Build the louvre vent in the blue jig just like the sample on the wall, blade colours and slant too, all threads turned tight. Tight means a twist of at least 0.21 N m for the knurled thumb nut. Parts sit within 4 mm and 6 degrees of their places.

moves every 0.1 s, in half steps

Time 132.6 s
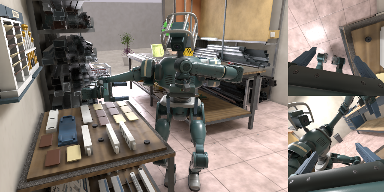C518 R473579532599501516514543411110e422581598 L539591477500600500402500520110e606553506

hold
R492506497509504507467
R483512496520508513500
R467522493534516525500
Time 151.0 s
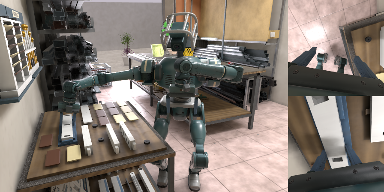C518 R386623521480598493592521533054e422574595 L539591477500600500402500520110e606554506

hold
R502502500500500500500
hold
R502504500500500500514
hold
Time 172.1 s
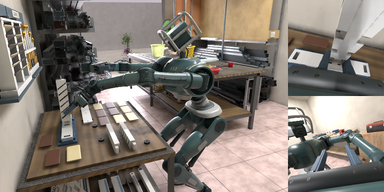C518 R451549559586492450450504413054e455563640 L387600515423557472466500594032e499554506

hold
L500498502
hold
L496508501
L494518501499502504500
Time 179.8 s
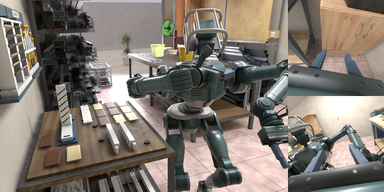C518 R563537434578503562561518423074e490555462 L610600387510556417401500488054e660544477

R385558491508528537500e400494559
R384558493508530537500
R382558495506530538500
R380558495506528538500
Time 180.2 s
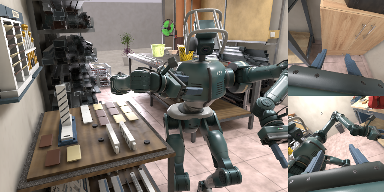C518 R539549432586523545536535413074e470554475 L610600387510556417401500488054e660544477

R380558497506528540500
R381558499506528540500
R379560502506530538500e454498557
R379560502506530538500
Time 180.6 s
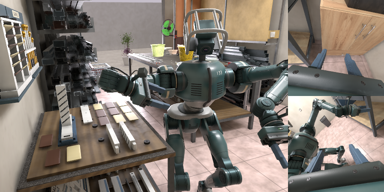C518 R513561432585545528506545411074e459555487 L611600387510556418401500488054e660544477

R377558504506528538500
R378558506508528537500
R378558508508530537500
R376558508506530538500
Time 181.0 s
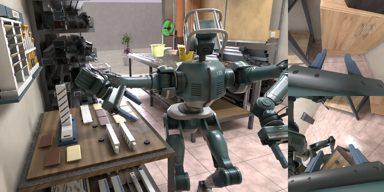C518 R488573433574565514475547415074e453557497 L610600387510556417401500488054e660544477

R376558510506528538500
R374558512506528538500
R375558514508528539500
R375558514508530539500
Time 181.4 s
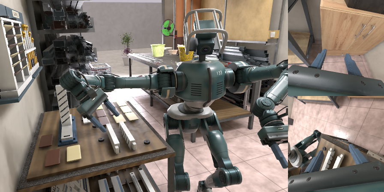C518 R461585436556583504447540425074e449559504 L611600387510556417401500488054e660544477

R375558516506530538500e489502522
R373558519506528538500
R373554519506528538500
R374556521508530537500
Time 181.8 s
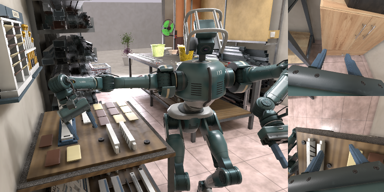C518 R435597440532595499424525440074e448560508 L611600387510556417401500488054e660543477

R372554521506530538500
R374554523506528538500
R382550523505526536500
R408540518504520530500
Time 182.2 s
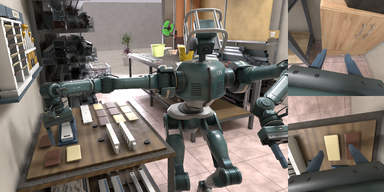C518 R409607446508600499410506458074e447562508 L610600387510556418401500488054e660543477

R437526511503514520500
R470512504502508512500
R490504499
hold
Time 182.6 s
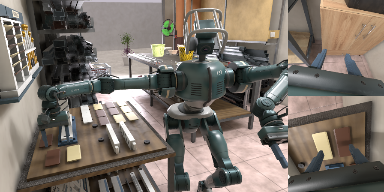C518 R403610447500600500407500462074e448562507 L611600387510556417401500488054e660543477

hold
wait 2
R489510508
R476524518500502500500
R466538529500504500500
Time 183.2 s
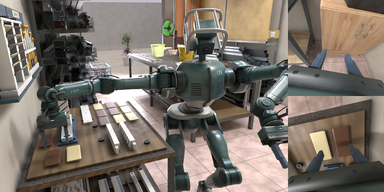C518 R401612448500600500407500463074e448563507 L611600387510556418401500488054e660543477

R460542532500506502500
R462538530
R469532523500504502500
R484532513
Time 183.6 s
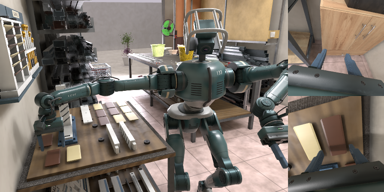C518 R394620454499600500406499466074e447565507 L610600387510556418401500488054e660543477

R495532505
R498530500
R500524500
R500514500
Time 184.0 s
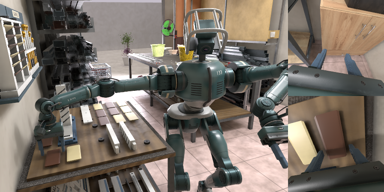C518 R393626455499600500406499466074e448566507 L611600387510556418401500488054e660543477

hold
hold
R500500500500500500480
hold
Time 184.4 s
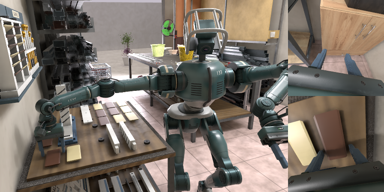C518 R393626455499600500406499466069e447566507 L611600387510556418401500488054e660543477

hold
hold
hold
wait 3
R502480500
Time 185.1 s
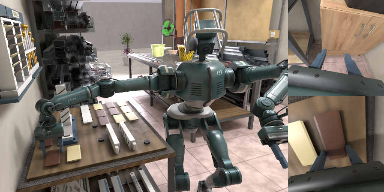C518 R393626455499600500406499466057e447566507 L611600387510556418401500488054e660543477

R506460501
R529446508502500498500
R553446516
R576460521
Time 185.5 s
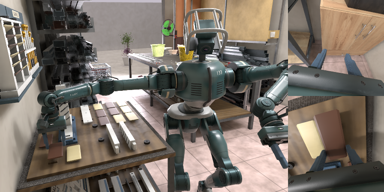C518 R399617456500600501406500466057e445566515 L611600387510556418401500488054e660543477

R591480525500500500500e486536585 Le500500500
R605498525
R617512525
R623524528
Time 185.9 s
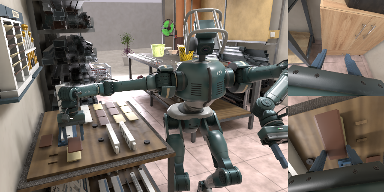C518 R420615461499600500406499466057e443573531 L610600387510556418401500488054e659543477

R625532526502500498500e504526554
R606542521e505524536
R567554514
R533552505
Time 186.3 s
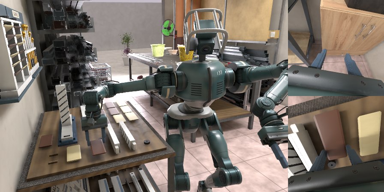C518 R440623466499600500406499466057e444578540 L611600387510556417401500488054e659543477

R512540502
R504520499
hold
hold
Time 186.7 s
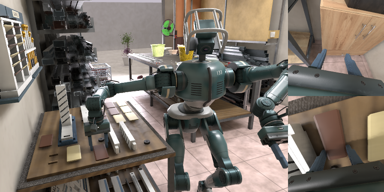C518 R442628466500600500406500466057e444577541 L611600387510556417401500488054e659543477

R498502500500500500517
hold
hold
R502502502
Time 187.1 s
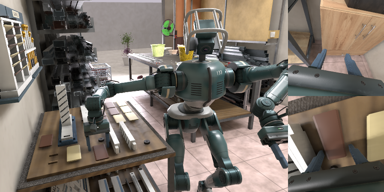C518 R441628466499600500406500466074e444577541 L610600387510556418401500488054e659543477

hold
hold
R500498500
R500480500
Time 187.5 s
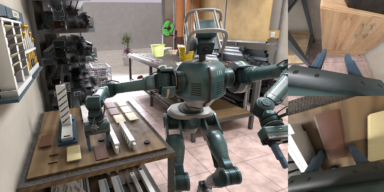C518 R442628466499600501406500466074e444577541 L611600387510556418401500488054e659543477

R496458503500500500496
R464446517498498502500
R424450535499496504500e505514519
R391462544499496506500e504502524
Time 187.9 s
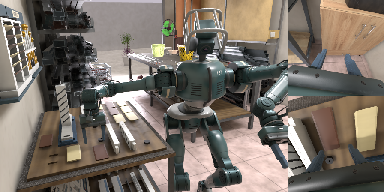C518 R434619469498600500406498465070e445578543 L611600387510556417401500488054e659543477

R374472539497496507500
R365478532497496507500
R362480522497496507500
R361482515499496508500
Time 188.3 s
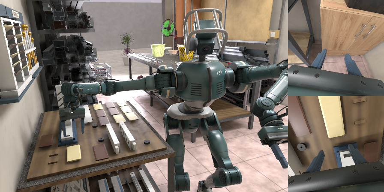C518 R407613476495600498408494462070e444575543 L611600387510556417401500488054e659543477

R364484510497498508500
R389488504497498507500
R421492502499498506500
R459496498
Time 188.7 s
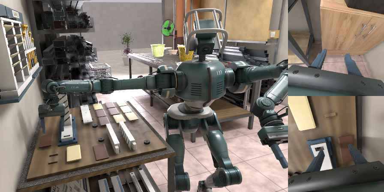C518 R385611478491600496408491461070e443569530 L610600387510556417401500488054e659543477

hold
R496500499
hold
hold
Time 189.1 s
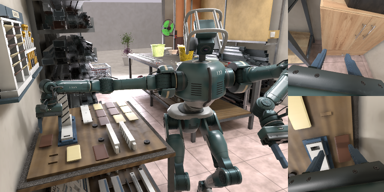C518 R383611478490599496409489461070e443569529 L611600387510556418401500488054e660543477

R487514494500504500500
R474526490500506500500
R468534489500508500500
R470534490500508502500
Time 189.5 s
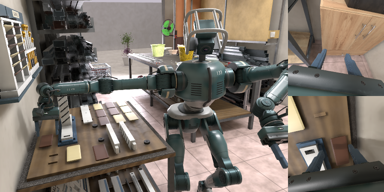C518 R378615476490599497407490464070e444567523 L610600387510556418401500488054e659543477

R479540493
R489544496
R494544499
R496540499
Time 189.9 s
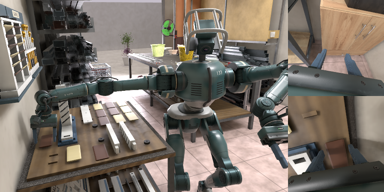C518 R375624475489599497407489466070e445567517 L610600387510556418401500488054e659543477

R498524500
R500508500500502500500
hold
R500500500500500500484
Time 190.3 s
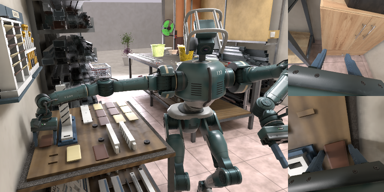C518 R375627475489599498406489467070e445568516 L611600387510556417401500488054e659543477

hold
hold
hold
hold
hold
